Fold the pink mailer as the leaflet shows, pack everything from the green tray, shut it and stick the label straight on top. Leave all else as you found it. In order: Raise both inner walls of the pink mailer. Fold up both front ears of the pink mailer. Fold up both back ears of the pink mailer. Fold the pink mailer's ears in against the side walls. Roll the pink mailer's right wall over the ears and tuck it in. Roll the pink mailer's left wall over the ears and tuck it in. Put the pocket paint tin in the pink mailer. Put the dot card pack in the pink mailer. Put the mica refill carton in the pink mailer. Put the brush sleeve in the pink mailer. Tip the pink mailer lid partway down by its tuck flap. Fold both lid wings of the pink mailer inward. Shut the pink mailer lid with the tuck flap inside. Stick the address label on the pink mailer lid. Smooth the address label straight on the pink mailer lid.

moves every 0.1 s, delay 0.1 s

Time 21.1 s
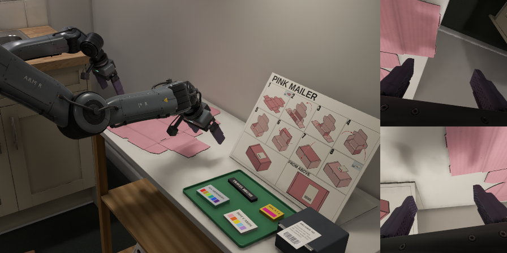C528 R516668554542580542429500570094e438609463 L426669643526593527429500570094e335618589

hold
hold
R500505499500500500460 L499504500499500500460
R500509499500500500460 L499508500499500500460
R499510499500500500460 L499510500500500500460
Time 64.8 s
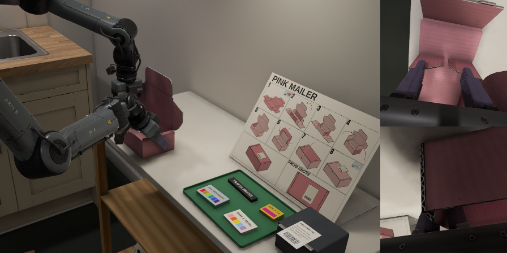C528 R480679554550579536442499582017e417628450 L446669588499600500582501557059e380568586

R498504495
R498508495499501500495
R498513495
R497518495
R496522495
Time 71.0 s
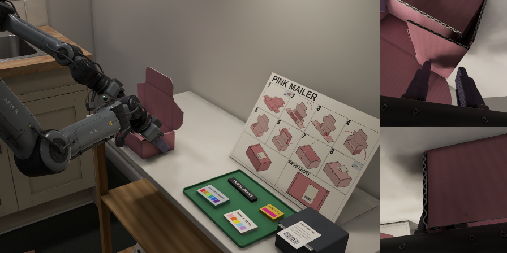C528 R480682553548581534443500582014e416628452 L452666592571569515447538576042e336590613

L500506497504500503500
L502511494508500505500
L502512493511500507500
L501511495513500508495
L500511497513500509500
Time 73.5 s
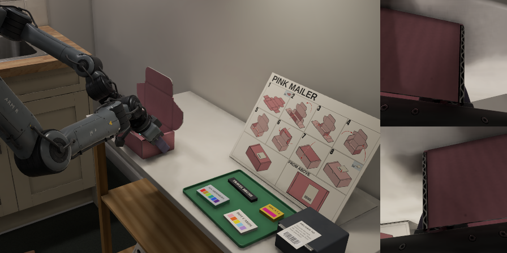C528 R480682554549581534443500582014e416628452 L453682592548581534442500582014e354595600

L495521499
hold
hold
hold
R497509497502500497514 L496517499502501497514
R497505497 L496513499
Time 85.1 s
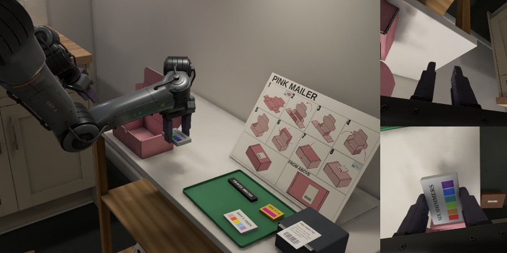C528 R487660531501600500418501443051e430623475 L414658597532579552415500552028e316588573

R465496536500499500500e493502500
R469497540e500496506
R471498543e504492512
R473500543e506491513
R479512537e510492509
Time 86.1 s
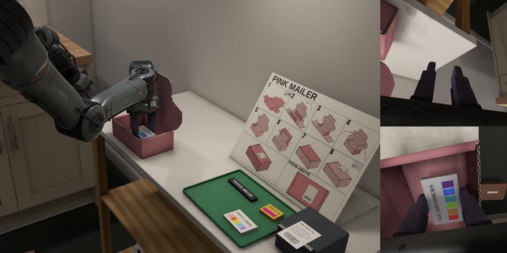C528 R463677562500600499419500442051e432619480 L414658597532579552415500552028e316588573

R503520501
hold
hold
hold
hold
hold
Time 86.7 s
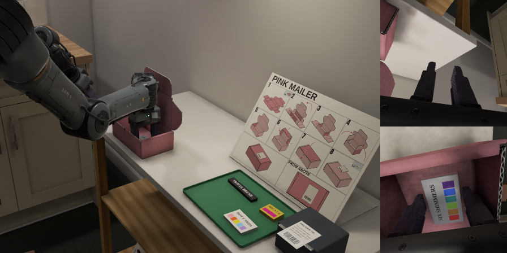C528 R463684563500600500419501442061e436619479 L414658597532579552415500552028e316588573

R498479500
R497457499
R499449497
R502454491
R511468478499502501500
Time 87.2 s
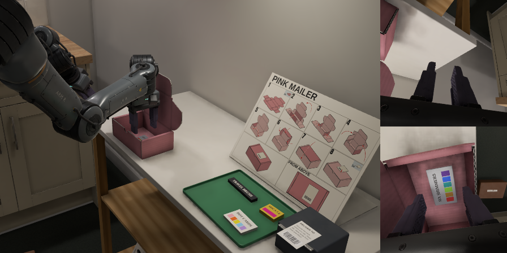C528 R463666562501600501419501442061e431620480 L414658597532579552415500552028e316588573

R520484465499504501500
R526495458499505500500
R527500457499505500503
R527501458500505500500
R528502458500505500500
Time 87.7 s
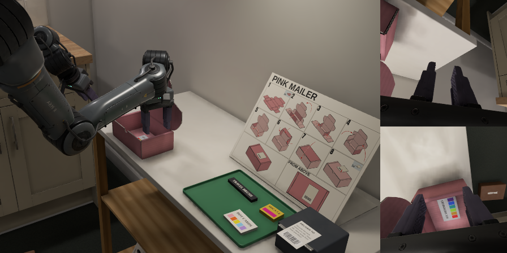C528 R476660542500600500414500449061e426625474 L414658597532579552415500552028e316588573

R528503458
R528504459499502499500
R527506459
R527507459
R527507458
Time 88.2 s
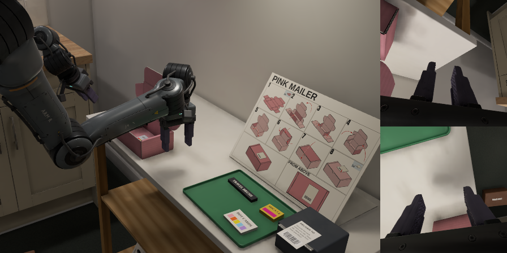C528 R492662520500600500412500452064e427629466 L414658597532579552415500552028e316588573

R527506459
R528506459
R528507459500500500500
R527507459
R527507459
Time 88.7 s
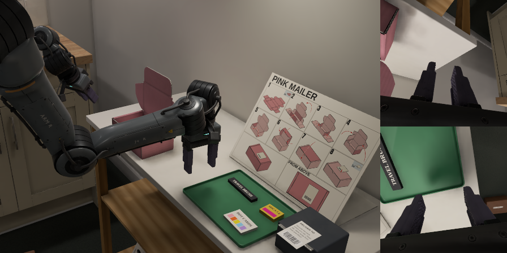C528 R508666498500600500412500452064e432630460 L414658597532579552415500552028e316588573

R527507459
R528506459
R528506460
R527506460
R526506462
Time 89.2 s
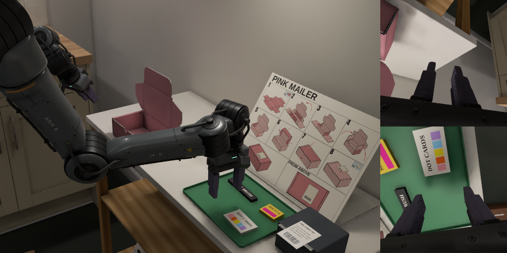C528 R524670476500600500412500452064e441630453 L414658597532579552415500552028e316588573

R523506466
R514503480
R504501493
hold
hold
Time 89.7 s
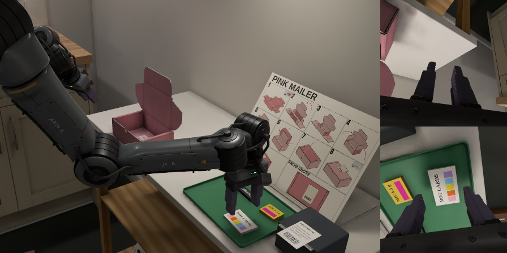C528 R532672464500600500412500452064e448628447 L414658597532579552415500552028e316588573

R499512499500500500497
R498524498
R498527498
R499522499
R500512500
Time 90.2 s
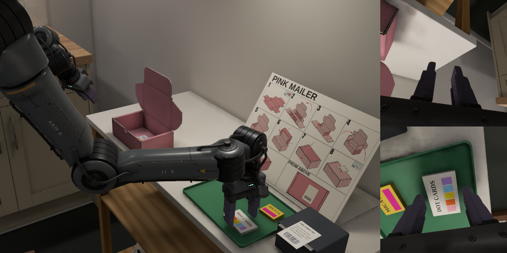C528 R532681464500600500412500452061e448629443 L414658597532579552415500552028e316588573

hold
hold
R500500500500500500497
R500500500500500500497
R500500500500500500497
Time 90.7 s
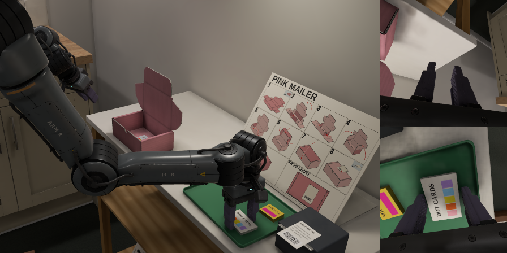C528 R532683464500600500412500452058e448629441 L414658597532579552415500552028e316588573

hold
R500500500500500500497
hold
R500500500500500500497
hold
R500500500500500500497
R500500500500500500497
R500500500500500500497
R500500500500500500497
R500500500500500500497
R499497501500500500497
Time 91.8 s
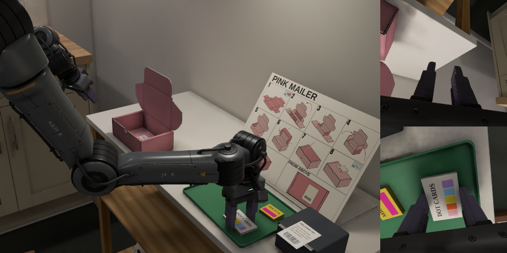C528 R532683464500600500412500453051e448629441 L414658597532579552415500552028e316588573

R495482508500500500497
R489469518500499500497
R480474531500498500497
R473485539500498500497
R470491543500498500497
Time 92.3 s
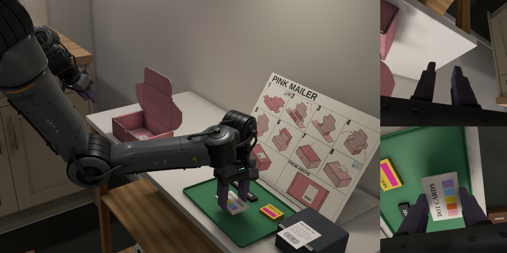C528 R525673473500600500413501451051e443630449 L415658597532579552415500552028e316588573

R471491543500498500497
R471490543500498501497
R471490543500498501497
R471491544500498500497
R471491543500498500497e487497516
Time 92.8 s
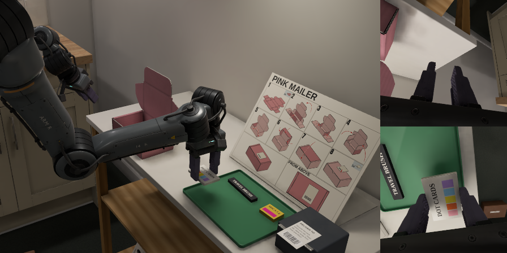C528 R508667496500600500415500447051e433631458 L414658597532579552415500552028e316588573

R470491543500497501497e488496517
R471490544500497500497e490496515
R471491543500498500497
R471491543500498501497
R472492543500498501500
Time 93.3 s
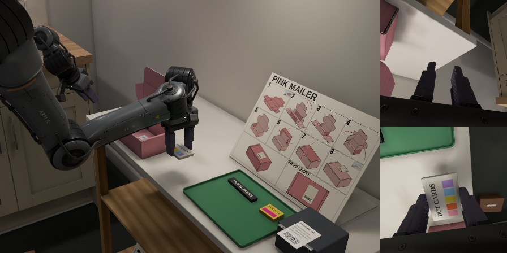C528 R489662522500600500418500443051e426629467 L414658597532579552415500552028e316588573

R471493544501498500497
R471494544
R471495543
R472496544
R472498544
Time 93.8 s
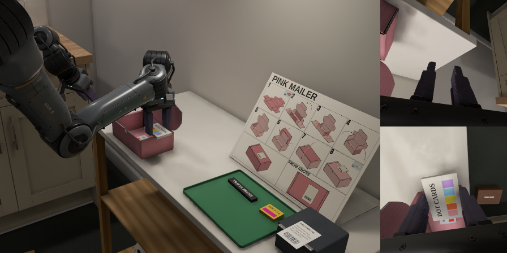C528 R473659543500600500418500442051e425626473 L414658597532579552415500552028e316588573

R473505543
R477515538
R489530525
R499542512
R504543504500500500497
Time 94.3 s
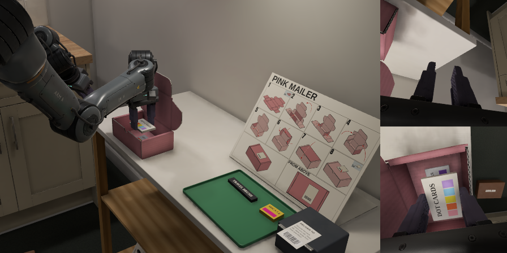C528 R462668562500600500419500442051e429620480 L414658597532579552415500552028e316588573

R505536502501500500511
R504520501
R502506500
R500501500500500500500
hold
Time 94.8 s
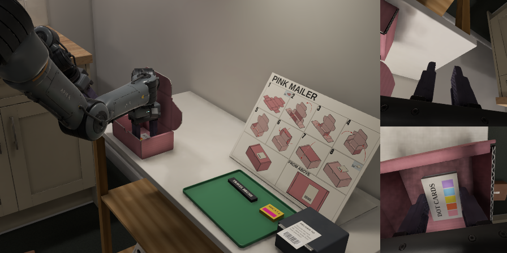C528 R463681563500600500418500442062e435619479 L414658597532579552415500552028e316588573

hold
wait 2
R498478499
R498456497
R502452491
R508460482500500500495
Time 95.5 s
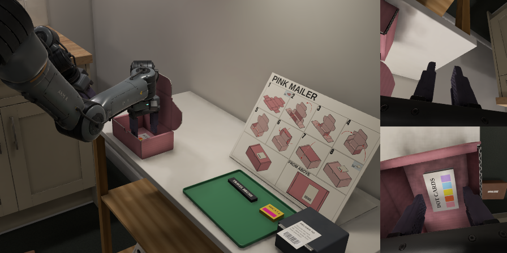C528 R463668562500600501419501442062e430620480 L414658597532579552415500552028e316588573

R517476469
R525492460499499500492
R528500456
R529501456
R530502457
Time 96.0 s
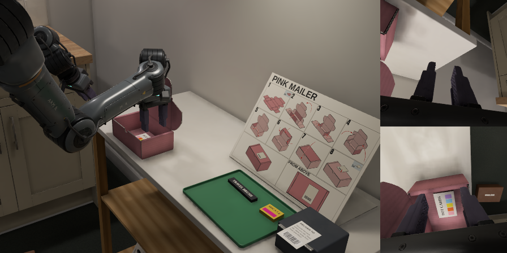C528 R473660546500600500419501441054e426624474 L414658597532579552415501552028e316588573

R532503459499499500500
R534505461
R536505463500500500497
R537505465
R538506466
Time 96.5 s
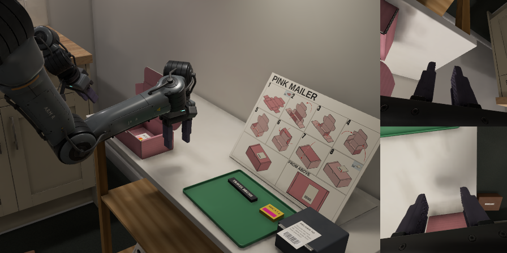C528 R492662524500600500420500441054e429627468 L414658597532579552415500552028e316588573

R538506466
R538506465
R538507465
R537507466
R537506466
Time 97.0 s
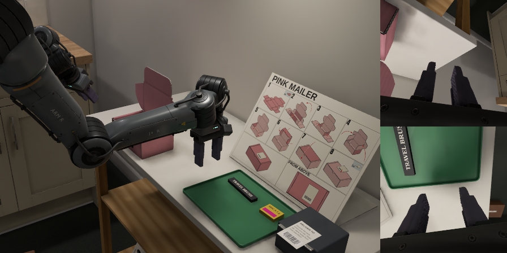C528 R514666506500600500419500441051e441626462 L414658597532579552415500552028e316588573

R538506466
R538506465
R538506465
R538506466
R537506466
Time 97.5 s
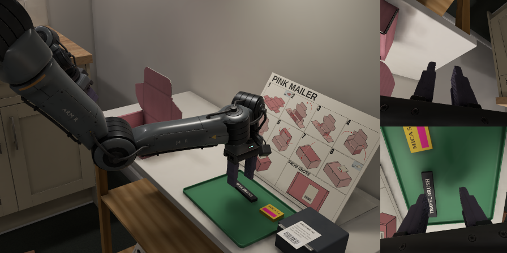C528 R536669487500600500419500441051e457621453 L414658597532579552415500552028e316588573

R535506467
R531505471
R519502483
hold
R499501501
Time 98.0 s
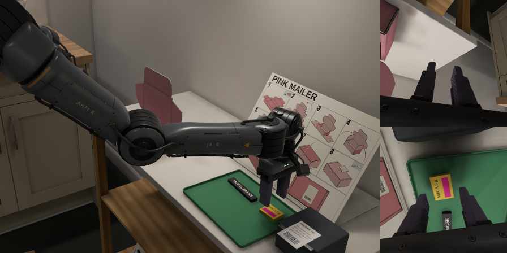C528 R554672472500600500419500441051e472611444 L415658597532579552415501552028e316588573

hold
R501502500
R501512501
R500523501500500500497
R499526500
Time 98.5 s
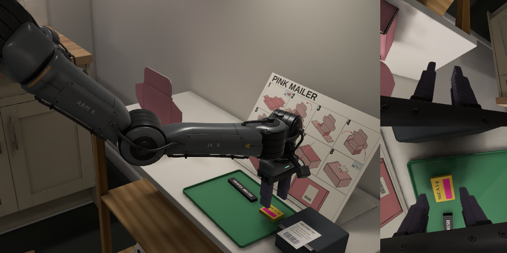C528 R554674473500600500419500441051e472611443 L414658597532579552415500552028e316588573

R500521500
R500512500
hold
hold
R500500500500500500497
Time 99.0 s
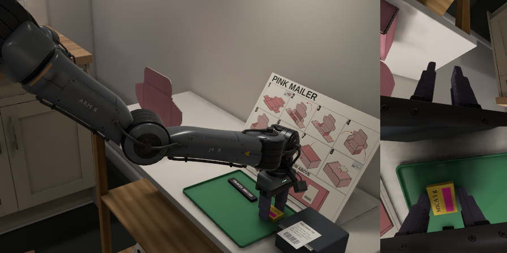C528 R553683473500600500419500441048e473610442 L414658597532579552415500552028e316588573

hold
R500500500500500500497
hold
R500500500500500500497
hold
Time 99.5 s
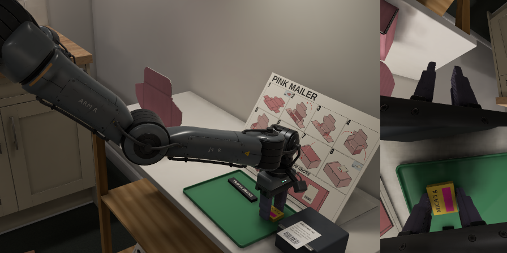C528 R553683473500600500419500441040e473610442 L414658597532579552415500552028e316588573

R500500500500500500497
hold
R500500500500500500497
R500500500500500500497
R500500500500500500497
R500500500500500500497
R500500500500500500497
R499497502500500500497
R493483507500500500497
R485470514500500500497
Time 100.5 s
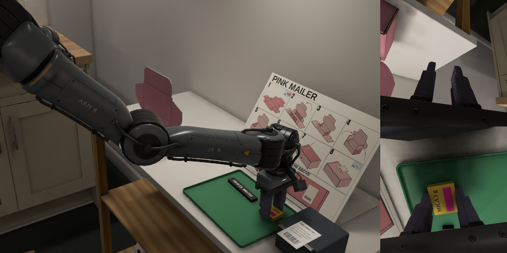C528 R552680474500600500419500441039e472612442 L414658597532579552415500552028e316588573

R474475522500500500497
R466486529500500501497
R461492533500500501497
R461492534500500500497
R461492534499500500497
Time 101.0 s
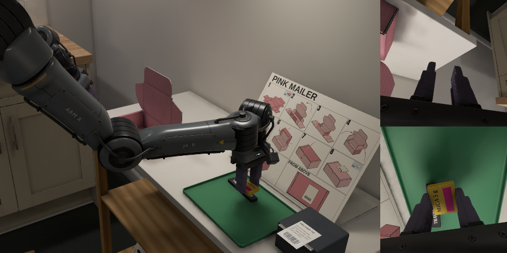C528 R536671487500600501419501441039e459620451 L414658597532579552415500552028e316588573

R462492534499501501497
R462492534500501501497
R462491534500500500497
R462492534500500500497
R462492534500500501497
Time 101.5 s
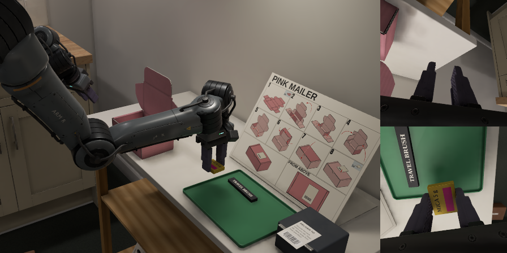C528 R514666505501600500419501441039e442626461 L414658597532579552415500552028e316588573

R462492533500500501497
R462491533500500500497
R462492534500500500497
R463492534500501501497
R464493535500501501497
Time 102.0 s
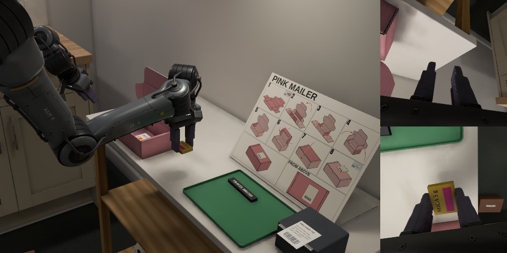C528 R492662523501600500419500442039e430628467 L414658597532579552415500552028e316588573

R466494538501500500497
R468496540
R470497541
R472497542
R472498543
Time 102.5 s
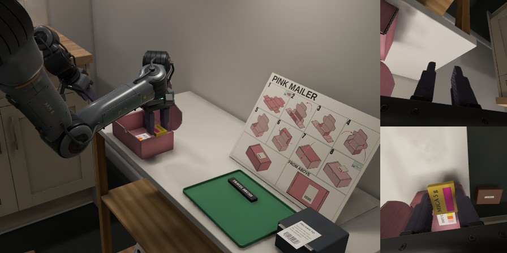C528 R473659543500600500418500442039e425626473 L414658597532579552415500552028e316588573

R472498544
R472498543
R472498543
R473501542
R478513537
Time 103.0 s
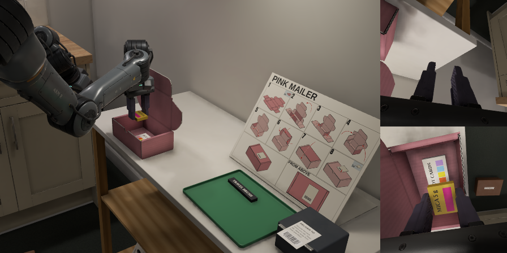C528 R457659567500600500419500442039e427618483 L414658597532579552415500552028e316588573

R485528530
R494540517
R502545507
R505542502
R504534502500500500511
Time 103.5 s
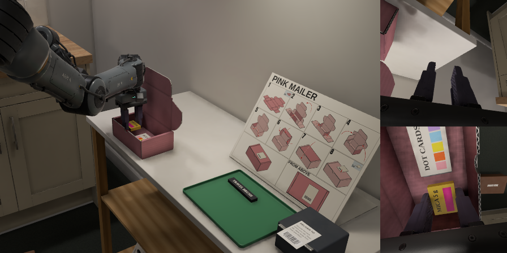C528 R452677578500600500418500442039e432609491 L414658597532579552415500552028e316588573

R502520501
hold
hold
hold
hold
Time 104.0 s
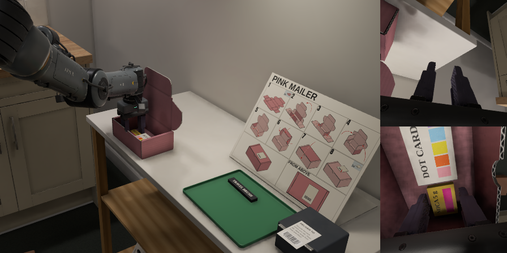C528 R452684578500600500418500442050e434605494 L414658597532579552415500552028e316588573

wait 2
R499477500
R498454498
R500447494
R504453488500500500496
R515470474500502500500
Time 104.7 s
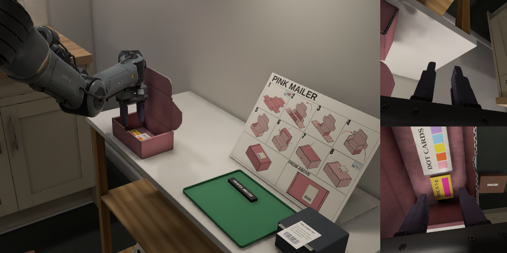C528 R452665576500600500419501442050e430611490 L414658597532579552415500552028e316588573

R525488460499503500492
R529498453499503500500
R530500453499503500494
R530501454499503500500
R529501454500503500497e496516477
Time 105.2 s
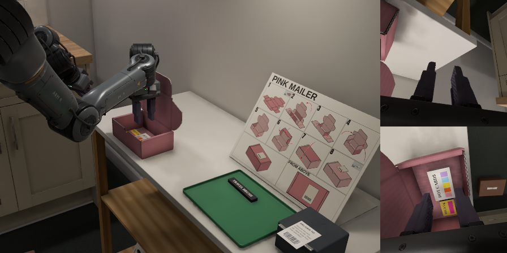C528 R465660558500600500416501446039e428621480 L414658597532579552415501552028e316588573

R530501455500503500500e498514479
R531502456499503500500
R534503459499503500500
R537505462
R541507466
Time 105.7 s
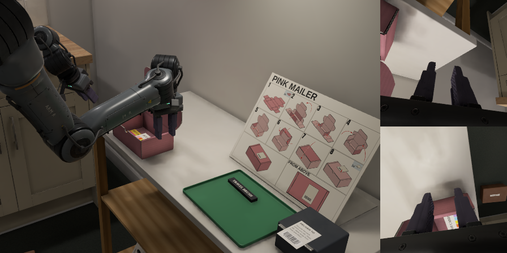C528 R483661534500600500413500451036e428627469 L414658597532579552415500552028e316588573

R543509469
R544509471
R544509472
R544509471
R544509471
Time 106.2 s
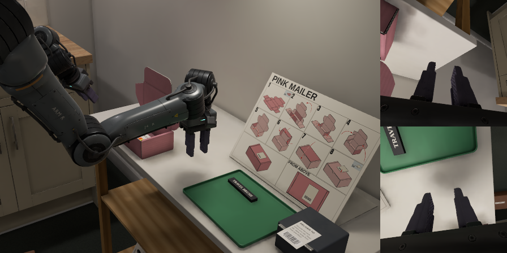C528 R507666518500600500413500451036e440626464 L414658597532579552415500552028e316588573

R544509472
R543509472
R541509473
R537508476
R522504485
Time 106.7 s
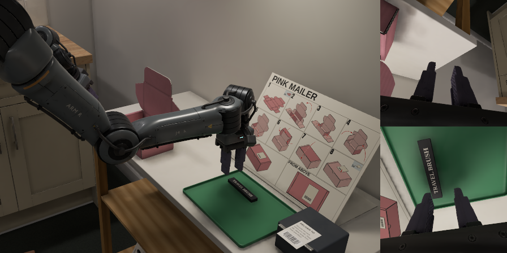C528 R532671503500600500413500451036e457619457 L414658597532579552415501552028e316588573

hold
R499501501
hold
hold
hold
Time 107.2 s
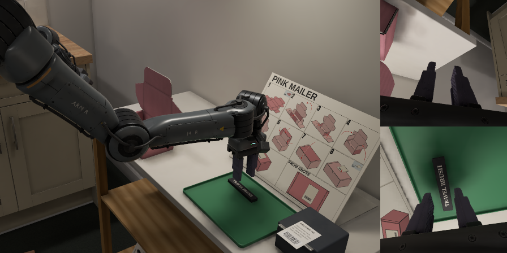C528 R538672499500600500413500451036e462617455 L414658597532579552415500552028e316588573

hold
R500513499500500500496
R500525498
R500527498500501500500
R500521499
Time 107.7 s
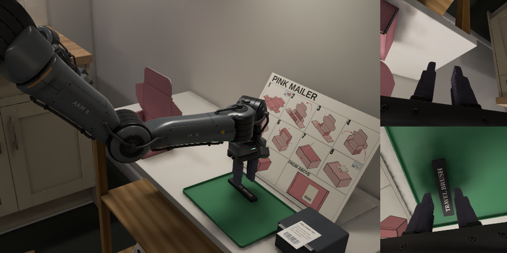C528 R538677499500600500413500451035e463617454 L414658597532579552415500552028e316588573

R500511500
R500504500
hold
R500500500500500500497
hold
